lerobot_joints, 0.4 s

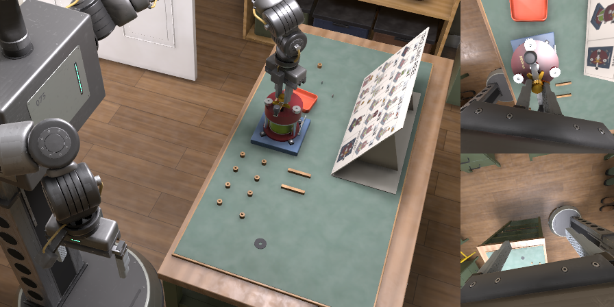R joints 158 37 -141 107 -77 46 -135, 440 -371 458, 0 0 -100, -99 -10 0, 110. L joints 116 45 -132 89 -67 18 -161, 552 431 200, 0 0 -100, 93 -38 0, 22. Torso joints 847. Base. Camera 868 -813 1418, -23 61 -76, 93 37 2
{"right_j1.pos": 158.1, "right_j2.pos": 37.5, "right_j3.pos": -140.7, "right_j4.pos": 107.2, "right_j5.pos": -77.4, "right_j6.pos": 46.3, "right_j7.pos": -134.9, "right_grip.pos": 100, "left_j1.pos": 115.7, "left_j2.pos": 44.7, "left_j3.pos": -131.7, "left_j4.pos": 88.8, "left_j5.pos": -67.2, "left_j6.pos": 18.3, "left_j7.pos": -160.9, "left_grip.pos": 20, "t1.pos": 846.6, "forward.pos": 0.0, "left.pos": 0.0, "turn_left.pos": 0.0}

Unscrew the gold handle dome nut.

{"right_j1.pos": 158.2, "right_j2.pos": 37.5, "right_j3.pos": -140.7, "right_j4.pos": 107.3, "right_j5.pos": -77.4, "right_j6.pos": 46.3, "right_j7.pos": -134.9, "right_grip.pos": 100, "left_j1.pos": 112.5, "left_j2.pos": 46.5, "left_j3.pos": -124.7, "left_j4.pos": 87.9, "left_j5.pos": -72.5, "left_j6.pos": 15.7, "left_j7.pos": -119.7, "left_grip.pos": 12, "t1.pos": 846.6, "forward.pos": -0.1, "left.pos": 0.0, "turn_left.pos": 0.0}
